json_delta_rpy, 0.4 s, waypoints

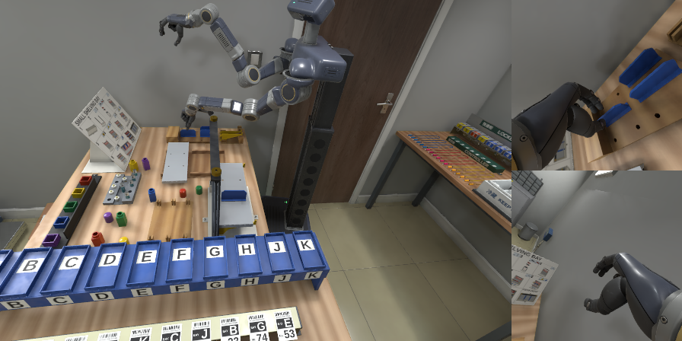R 673 -52 1353, 47 -24 -85, 85 -13 51, 56, tips 15 11 124, 23 82 125, 6 82 125, -10 40 66, -22 40 59. L 628 -89 877, 30 6 -95, -20 98 -1, 18, tips 15 -30 125, 23 -63 125, 6 -63 125, -10 -40 66, -21 -39 59. Base. Camera 236 1217 1610, -3 -79 -61, -99 -5 10

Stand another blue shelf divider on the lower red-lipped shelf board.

{"right": {"position": {"x": 0.4, "y": 0.0, "z": -0.2}, "rotation": {"roll": 0.2, "pitch": 0.1, "yaw": 0.0}, "thumb": {"thumb_x": 0.6, "thumb_y": -0.2, "thumb_z": -0.3}, "index": {"index_x": 0.0, "index_y": 0.2, "index_z": 0.0}, "middle": {"middle_x": 0.0, "middle_y": -0.7, "middle_z": 0.0}, "ring": {"ring_x": 0.0, "ring_y": -0.1, "ring_z": 0.0}, "little": {"little_x": 0.1, "little_y": 0.0, "little_z": 0.1}}, "left": {"position": {"x": -0.3, "y": 1.2, "z": -26.9}, "rotation": {"roll": 0.2, "pitch": -0.5, "yaw": 0.0}, "thumb": {"thumb_x": 0.9, "thumb_y": 0.1, "thumb_z": -0.9}, "ring": {"ring_x": 0.0, "ring_y": 0.0, "ring_z": 0.1}, "little": {"little_x": 0.4, "little_y": 0.7, "little_z": -0.6}}, "base": {"forward": -0.3, "left": -0.1, "turn_left": 0.0}}
